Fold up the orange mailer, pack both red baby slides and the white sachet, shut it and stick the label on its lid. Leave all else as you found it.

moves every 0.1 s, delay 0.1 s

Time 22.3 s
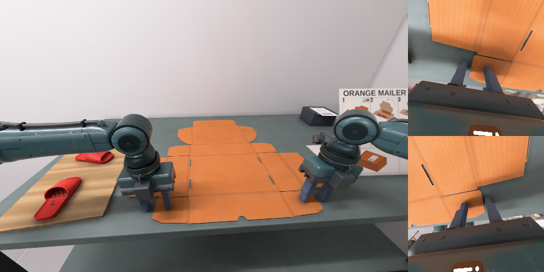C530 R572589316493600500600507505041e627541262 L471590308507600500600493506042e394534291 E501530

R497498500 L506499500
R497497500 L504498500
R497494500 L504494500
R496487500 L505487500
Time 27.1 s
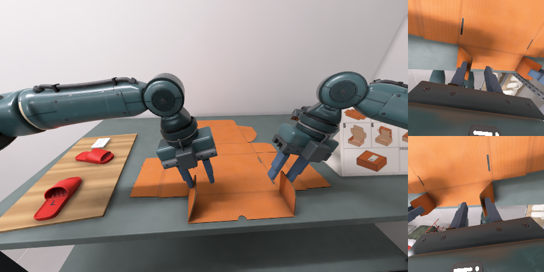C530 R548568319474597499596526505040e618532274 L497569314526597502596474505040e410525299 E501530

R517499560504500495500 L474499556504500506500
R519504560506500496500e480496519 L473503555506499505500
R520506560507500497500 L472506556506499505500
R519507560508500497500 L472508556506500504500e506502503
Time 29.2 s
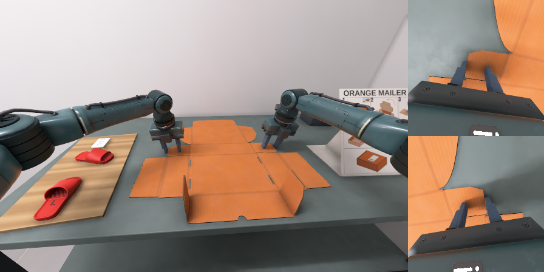C530 R568589378491598520599507507041e595539296 L470590371507598520600492504041e416536304 E501530

R497494500 L504495500e502493500
R496487500 L505487500e502494500
R494480500 L507480500
R493476500 L507475501
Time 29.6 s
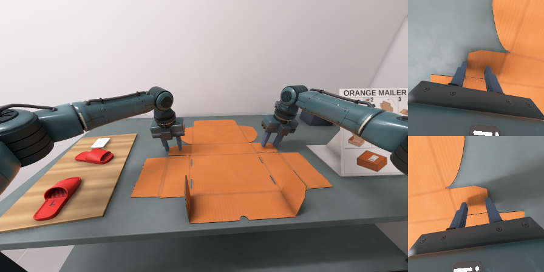C531 R567585378491598520599508507040e594538296 L471586371507598520600492504040e417534304 E501530

R491475499 L510475501
R493483500 L507483500
hold
hold
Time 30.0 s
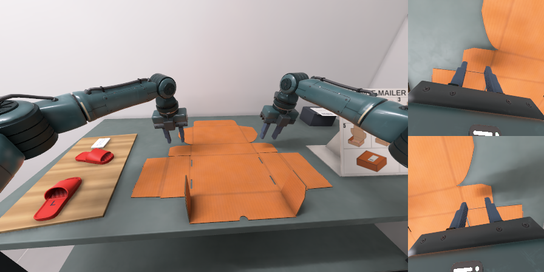C530 R564577378490598520599508507040e592534297 L474578371507598520600492504040e420530304 E501530

hold
R512510494491500501500 L491510492490500498500
R522520488484500502500 L482520486482500496500
R517523491487500502500 L485525490485500496500
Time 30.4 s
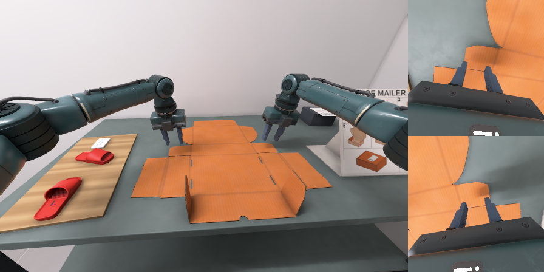C530 R568580376489599511599510506040e591534298 L472581369509599511599490505040e420531304 E501530

R508520496494500501500 L493522495493501498500
R503518498 L497518497
R501515500 L499514499
R494508500 L505507501
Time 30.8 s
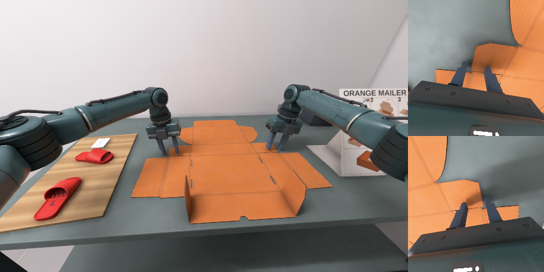C531 R571588374488599502599512505040e588539299 L468590366512599500599488505040e418537305 E501530

R487501499 L510503501
R488502500 L509503501
L506503500500500499500
hold
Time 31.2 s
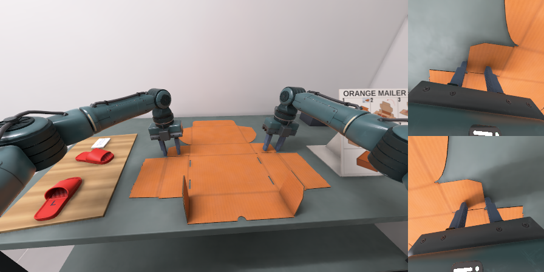C530 R568589374489599503599511505041e588540300 L470590367511599501599489506041e420538305 E501530

R497501500
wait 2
R497498500 L504500500e501497501
R497494499500499501500 L504495500e500494499
R496486499e500491498 L505487499
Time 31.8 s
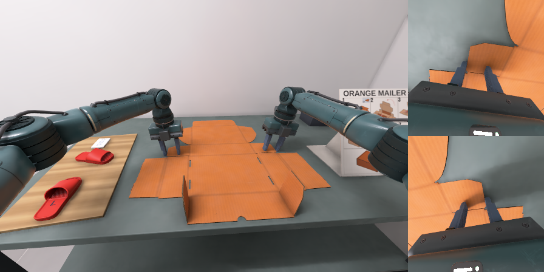C530 R568589374489599503599511505041e588540299 L470590367510599500599490506041e420538305 E501530

R493480499 L506480499
R489474499 L511474500
R487475500 L513475501501500498500
R499499503503500504500 L501498502505500497500
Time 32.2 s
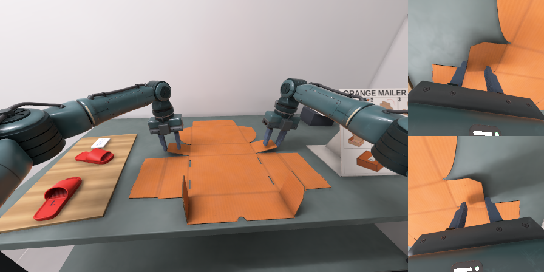C530 R567581374489599503599511506042e587535299 L471583366511599500599489506041e422533305 E501530

R513525506505499506500 L487525504509500495500
R514529507506499508500 L486529505509501493500
R506516506507500509500 L494516505508501492500
R496504504507499509500 L503504505508501492500
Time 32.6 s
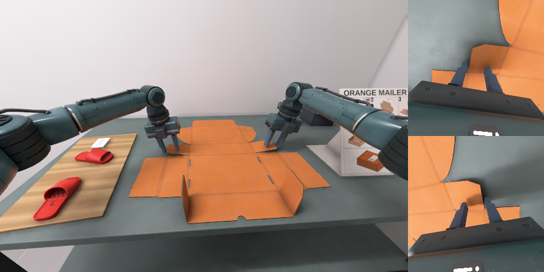C531 R569586375482598508598518508040e592539297 L469588367517598510598482504040e413537302 E501530

R491496504506498510500 L509497506508502491500
R488482503504498512500e506497496 L511484505506502489500
R488471502502498512500 L513471503503502488500
R479468500500498510500 L521467501501503490500e504492501
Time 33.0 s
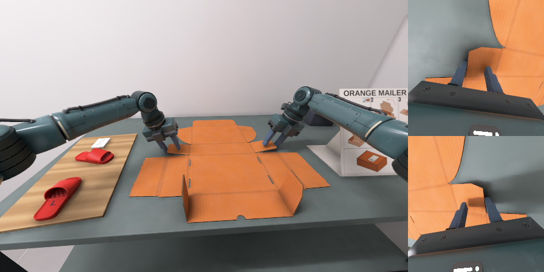C531 R567584377467593516594531511041e597541295 L471586370531593520595469500041e407540300 E501530

R472474498499498506500 L528473502501502494500e513490505
R469479498500499503500 L532479502500501497500e521488508
R467485498 L534485502
R466493497 L535492502
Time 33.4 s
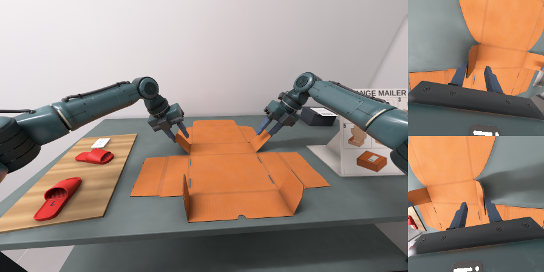C530 R556572377457589516590541513040e594537296 L481574371540589520591459497040e412536302 E501530

R466501497 L535500502
R467509498 L533509503
R469516498e491504506 L531516503
R473523498e493506505 L526522502501500500500
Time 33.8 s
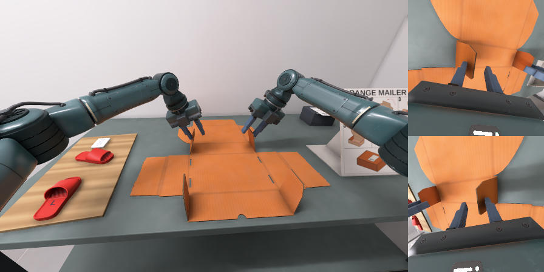C530 R542572376457589516590541514040e590537298 L496573372541589520591459497040e423535306 E501530

R478527498 L521526501
R486525499 L514525501
R493519500 L508520501
R497509500
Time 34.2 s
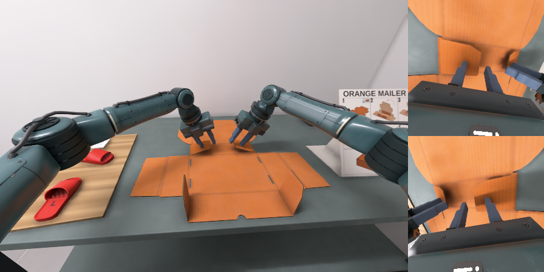C531 R532583376457589516590541514040e588542300 L506584372541589520591459497040e430540308 E501530

R500500500 L500501500
R506486500499500497500 L494486500499499502500
R515470501500501494500 L485470499499499505500
R525464502501502491500 L474464498500498509500
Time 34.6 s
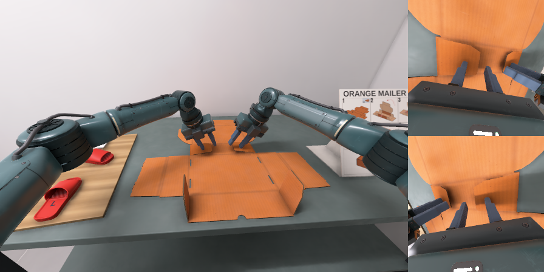C531 R532582375459590516591539513040e587541300 L505583372539590520592461497040e431539307 E501530

R533469499500503488500 L468469494499497512500e493472494
R533479478496502488500e517479488 L471478474494498511500e484475492
R531486455492501490500e532484480 L476486452491499509500
R534494447492501492500e541491473 L474495443491499507500
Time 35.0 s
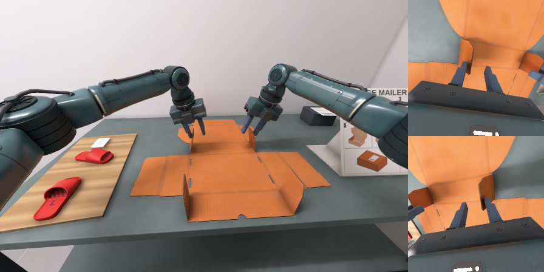C531 R545569372474595515596525510040e590531297 L493570367525595518597475501040e426528305 E501530

R539502449494501494500 L469502444493499505500
R542506451494501495500 L465506446494499505500
R543507452495500495500 L464507447494500505500
R544507452495500495500 L463508447494500504500e461501477
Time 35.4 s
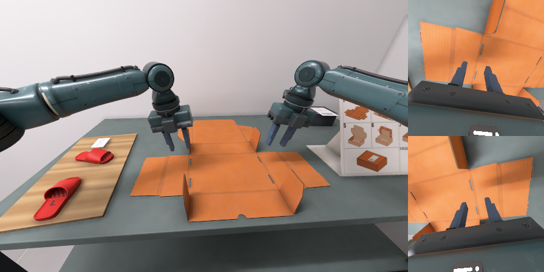C531 R561568350484598507599516506040e608530284 L480570343515598509599484505040e409526298 E501530

R544509454495500495500 L462509449494500504500e461503474
R546518465496500496500 L458517459495500503500e461510472
R547527477497500498500 L456527471496500502500e462516470
R538533489 L463534484
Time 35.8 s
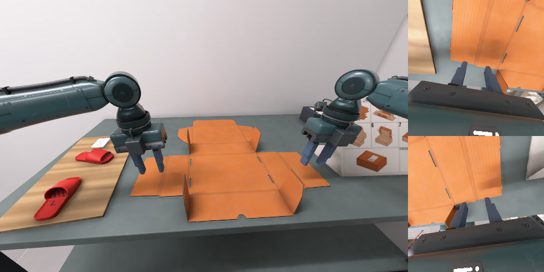C530 R580573332491600501599509505040e622534268 L463574323510600502599490506040e391528287 E501530

R525533497 L474534494
R513529501 L486530499
R504522501 L496522500
R501512500 L500512500
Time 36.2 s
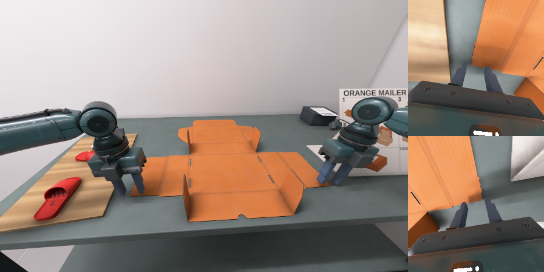C531 R592587329491600500599509505040e627539261 L451588319509600500599491506040e382535279 E501530

hold
hold
R495501502 L507503503
R490501504 L512502505
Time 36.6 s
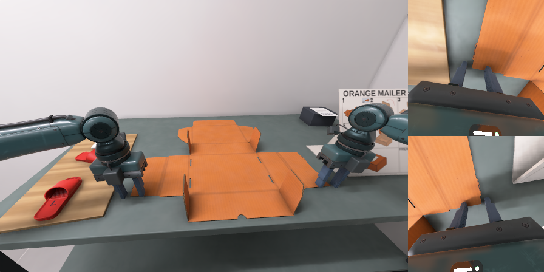C530 R593589329492600500600508506040e627540261 L451590319508600501600492506040e382536280 E501530

R492500504 L512501505
R496499502 L506500502
R498497501 L503498501
R498494500 L503495501
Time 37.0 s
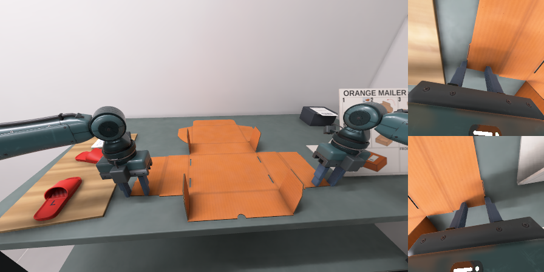C530 R590589330492600500600508505041e626540263 L454590320507600500600493506041e384536282 E501530

R496486500 L505486501
R493478500e497490504 L507477501
R487473500 L513472501
R481471499 L520471501e514483510
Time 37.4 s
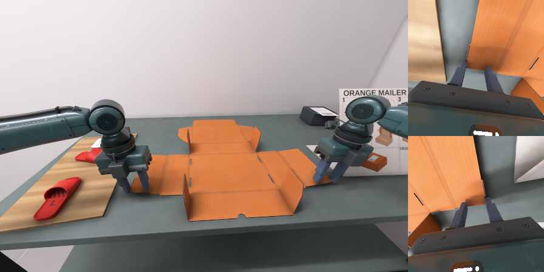C530 R590584330493600500600507505042e626538263 L454585320507600500600493506042e385534283 E501530

R475475498500499501500 L526474502
R476481498 L525480502
R500494500499499504500 L501494500501501495500
R526508502499500507500 L473509498501501493500
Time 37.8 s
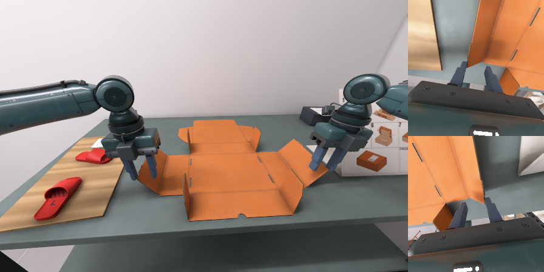C530 R582573329493600500600507505041e623534267 L462574321507600500600493506041e391527287 E501530

R530521502500500508500 L469522498500500492500
R518528501500500508500 L482529498500500492500
R505525500499500509500 L496525500501500492500
R494514500499500509500 L505514501501500491500
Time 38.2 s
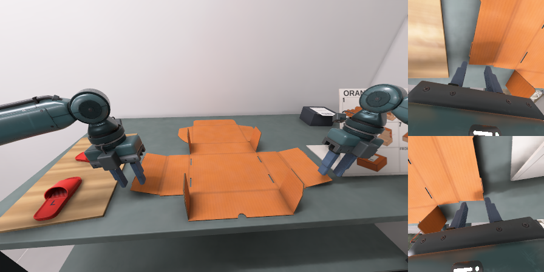C530 R592580330483598499598517505040e627539261 L453581320518598500598482506040e381535278 E501530

R486502499500500509500 L514502501501500491500
R481493499500500509488 L519493501501500491488e502498502
R476484498499500511500 L524484501501500489500
R470482498498498513475 L530481501501501487472
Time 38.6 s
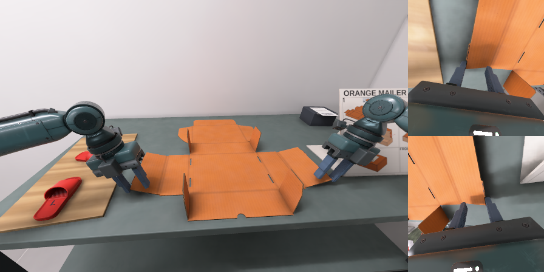C530 R589582330471596499596529504039e627540260 L455583320529596502596471506042e379538275 E501530

R482490500499499509500 L520489502500500491500
R491496499500500505480 L509495501500500494480
L503499500
R499500500 L501501500
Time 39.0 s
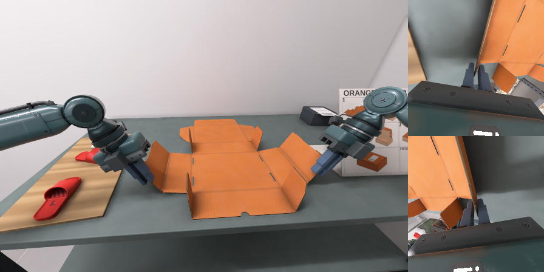C530 R581577329459591498591541505006e627540261 L463578320541591502591459505007e379537276 E501530

hold
R500499500500500496500e499494501 L501500500500500504500
R493493499501500480500 L508493501498500520500
R485485499502500464500 L516484501498500537500
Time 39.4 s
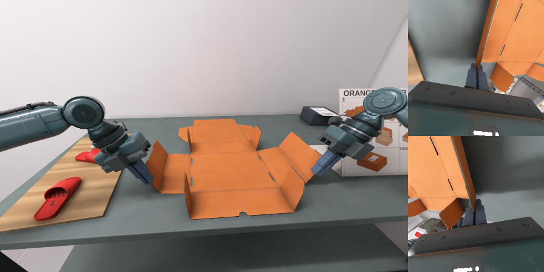C530 R580577329459591498591541505003e627540261 L464578320541591502591459505002e380537277 E501530

R479475500503499462500 L523474502498500538500e572452548
R475468499502499470500e467466536 L527467502498500530500e570455532
R469466498501500481500e467460526 L531465501499501518500e561464519
R465470498501500489500e468458517 L536469502500501510500e552467508
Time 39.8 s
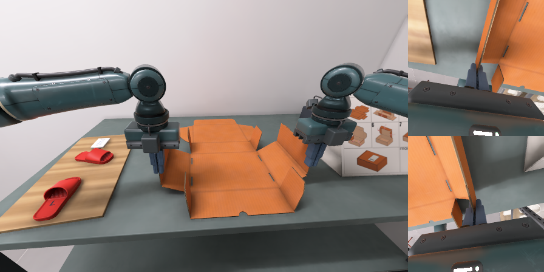C531 R571567329508600500600492505003e616527275 L473568321492600499599508506002e407519295 E501530

R463478498501500495500e471466513 L538478502e546474503
R464487497e474474510 L538486502501500501500
R475494498e484485505 L525493502
R491498500500500502518e495495501 L509498501501500499518
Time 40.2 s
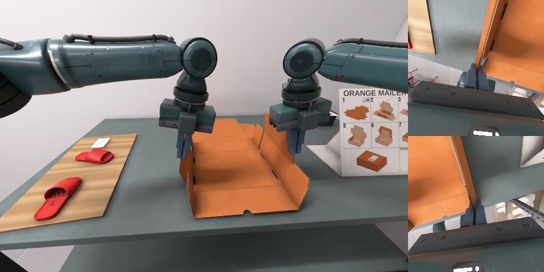C530 R556558328519598501598481505003e603513281 L488558322482598498598518506002e427509298 E501530

R509501501499500505500 L491501500501500495500
R522498502499500508526 L478499499501501492524
R526483502499500510500 L473484498501501490500
R520469504500497511500 L476469495500500490500
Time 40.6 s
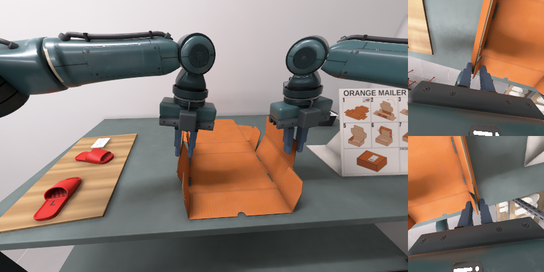C531 R558557328513599500599487505022e606513279 L486558322488599499599513506023e422509297 E501530

R496476516500483514500 L489474484500500493500
R471495530501467517500e486505518 L502490474500500496500
R456514530503460516500 L508504471500500498500
R451524521506459514540 L508512470500500499470
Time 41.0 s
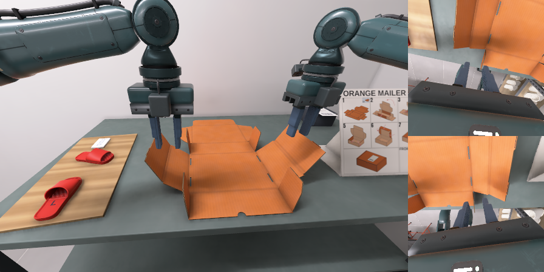C530 R557548335491600501595508530030e607515279 L481548315499600500600501505030e412508292 E501530

R449529515507459513540 L508516470e498498498
R449531513508460513540 L509519472e500498499
R450534509509462512540 L509521475
R452536504511465512540e487525516 L508523477
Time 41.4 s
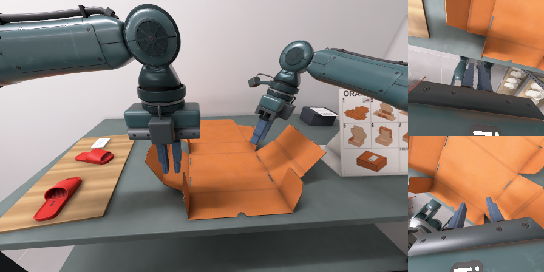C530 R536559343472596500558517580050e600524289 L484555302499600500600500505007e411507291 E501530

R452537500512467511500e488524513 L507527482
R455538497512470511500e489528512 L506530487
R465540497509477509500e490527510 L505533495
R477540497506484506500 L504534501
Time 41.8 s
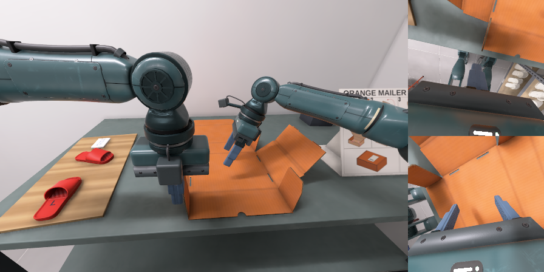C530 R515575344458591498510506599086e594535296 L488566294499600500600501505000e413510294 E501530

R489534499504492503500 L503534504
R497524499 L502532504
R500514500 L501520502
hold
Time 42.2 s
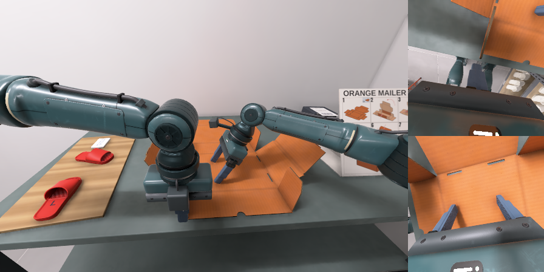C530 R509588344452588499495499600090e592543298 L489581295500600499600500505000e414516298 E501530

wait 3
L500500502
hold
L500500502
hold
hold
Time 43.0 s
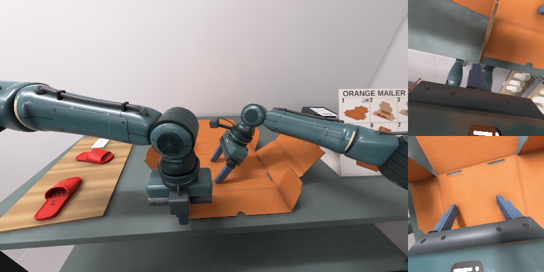C530 R509588344452588499495499600090e593543298 L489582296500600500600500505000e414517298 E501530

L498500511
L497498520500499500500
L498490520
L499481517
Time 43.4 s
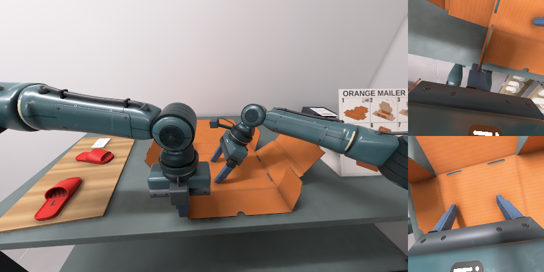C530 R509588344452588499495499600090e593543298 L488581300500600499600500506000e414518298 E501530

L499477522e500490495
L499477527
L499481532
L500486536
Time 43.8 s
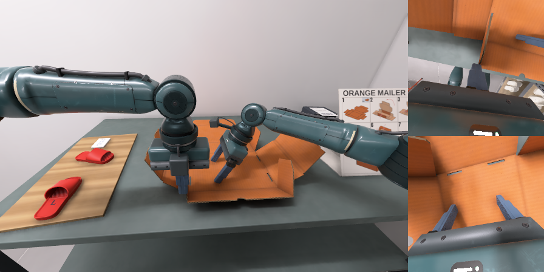C530 R509588345452588499495499600090e592543298 L488572309500600499600500506000e414515297 E501530

L502493538
L503500539
L502508539
L501515535e511507507
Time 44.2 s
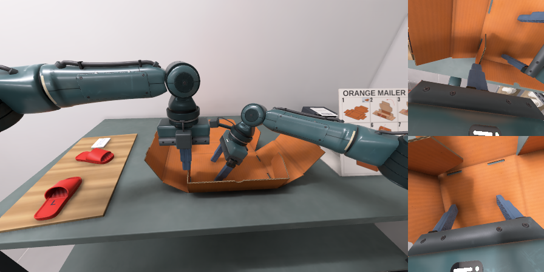C530 R509588345452588499495499600090e592543298 L489569325500600500600500506000e418516299 E501530

L500512522
L500502512
L498484519503500500500
L497470532505500500500
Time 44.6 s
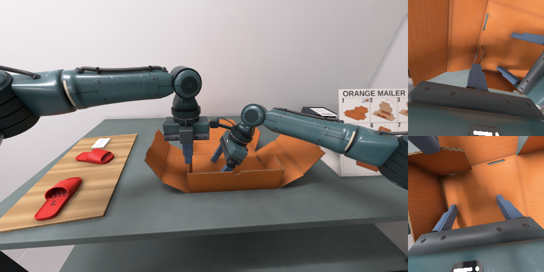C530 R509588344452588499495499600090e593543298 L489571333500600500600500506000e421518301 E501530

L496476545509500501500
L494491555512500501500
L493499561513501501500e516502504
L492499561513501501500e519503505
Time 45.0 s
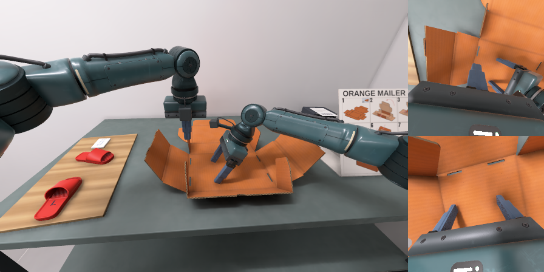C530 R509588344452588499495499600090e592543298 L487562354499599514600500506000e426516302 E501530

L493498561514500501500e520506505
L493503561513500501500e525511507
L494515557510500501500e530518509
L496529551506500501500e536527508
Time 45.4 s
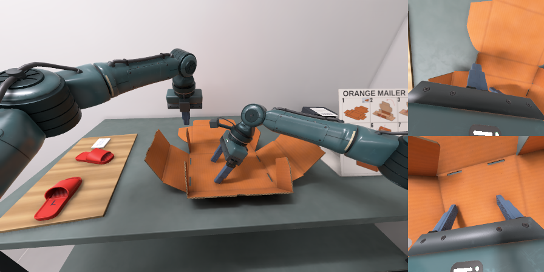C530 R509588344452588499495499600090e593543298 L484563380498595532600500506000e436519304 E501530

L498544538503500500500e530532507
L499551525502500500500
L499535513
hold
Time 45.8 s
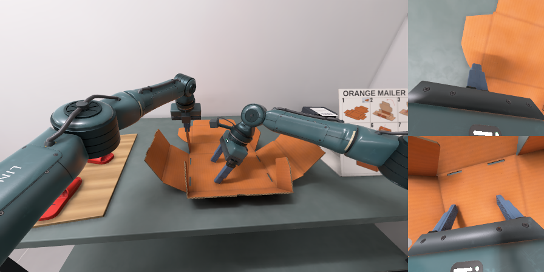C530 R509588344452588499495499600090e593543298 L483581393497594535600500506000e449531307 E501530

L501502501
hold
L500502500
L501502492500501500500
